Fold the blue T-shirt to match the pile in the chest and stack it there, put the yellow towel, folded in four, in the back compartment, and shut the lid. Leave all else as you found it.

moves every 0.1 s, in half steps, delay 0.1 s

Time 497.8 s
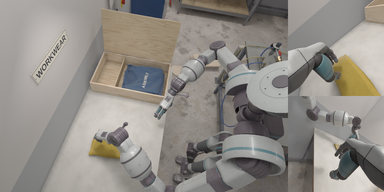C557 R550791403479595477437469429064t521516653i530600655m505601655e658731511 L454789351500600500594500467039t521472653i530412654m505412654e551778263

hold
hold
B498500500
B488499502
B472498504
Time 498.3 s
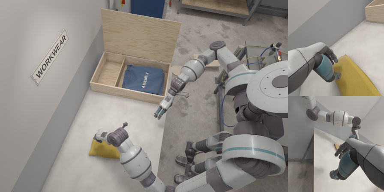C557 R550791403479595477437469429064t521516653i530600655m505601655e660731511 L454789351500600500594500467039t521472653i530412654m505412654e553778262

B458496506
B452496506
B455496506
B466497504
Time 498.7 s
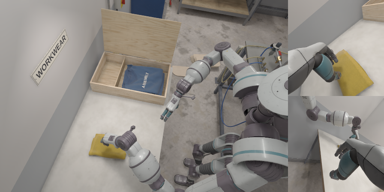C557 R568791397480595477438469428064t521516653i530600655m505601655e675731507 L472788344500600500595500468039t521472653i530412654m505412654e572778257

B483499502
hold
hold
hold
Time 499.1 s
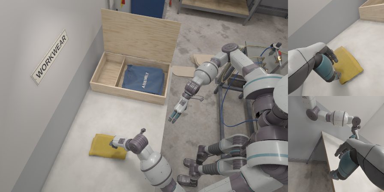C557 R574791395479595477439469427064t521516653i530600655m505601655e679731506 L479788342499600500595501469039t521472653i530412654m505412654e578778256

hold
hold
hold
hold
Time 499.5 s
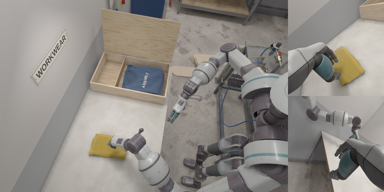C557 R573791396480595477439469427064t521516653i530600655m505601655e679731507 L478788342500600500595500469039t521472653i530412654m505412654e577778256

hold
hold
hold
L502498501e509514518
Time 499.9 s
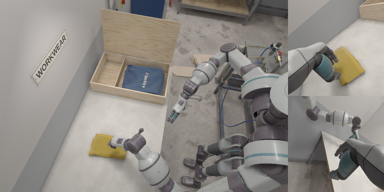C557 R573791396480595477439469427064t521516653i530600655m505601655e679731507 L478789342500600500595500469039t521472653i530412654m505412654e577778256

Le517532542
L499502502e523540555
L499500502e524538559
Le525534564
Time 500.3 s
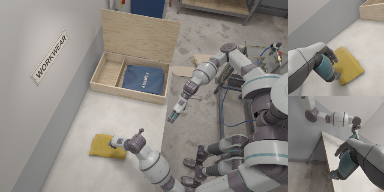C557 R573791395480595477439469427064t521516653i530600655m505601655e679731507 L478789342501600500595500469039t521472653i530412654m505412654e580784263

Le524532565
L500500500e524528565
Le523524567
Le521520567
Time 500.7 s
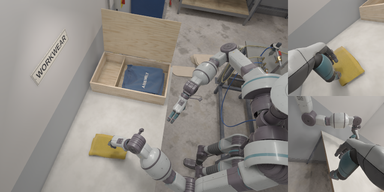C557 R573791396480595477439469427064t521516653i530600655m505601655e679730507 L478789342501600501595500469039t521472653i530412654m505412654e586791280

Le514514545
hold
hold
hold
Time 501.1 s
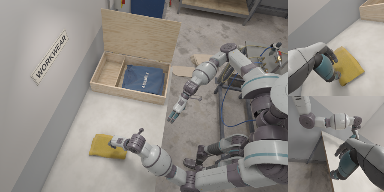C557 R573791396480595476439469427064t521516653i530600655m505601655e679731507 L478789342501600500595500469039t521472653i530412654m505412654e588793286

hold
hold
L509520503499500502500t500503500i500497500m500497500e510506478
L519538507t500502500i500498500m500498500e519510458
